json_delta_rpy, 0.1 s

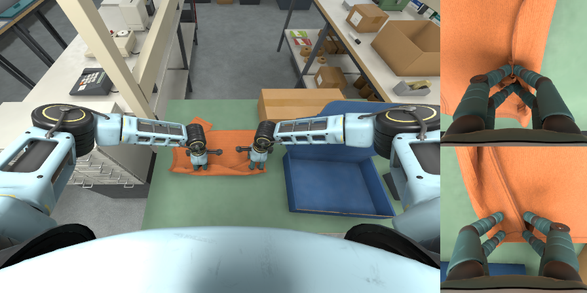R 421 -152 27, 0 0 -100, 100 0 0, 30, tips 19 -23 131, 19 23 131, -19 23 131, -19 -22 131. L 408 81 27, -1 0 -100, -100 0 1, 0, tips 18 5 133, 19 -10 133, -19 -5 131, -19 5 131. Base. Head 0 60. Camera 121 0 690, 50 0 -87, 0 -100 0

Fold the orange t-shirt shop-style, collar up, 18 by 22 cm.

{"right": {"grip": 0.27}}
